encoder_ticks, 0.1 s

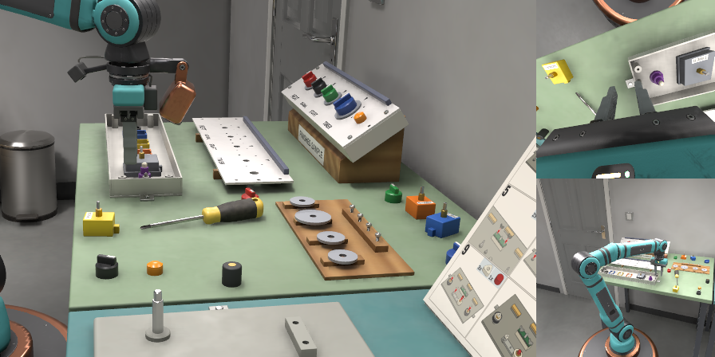R joints 10 -22 122 0 80 -25, 423 -64 85, 0 1 -100, -25 97 1, 32. Base. Camera 774 -1249 448, -10 95 -31, 99 11 4
2165,1796,3436,2054,2958,1764,32,0,0,2048

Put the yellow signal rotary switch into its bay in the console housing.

2286,1817,3418,2046,2958,1661,50,0,0,2048
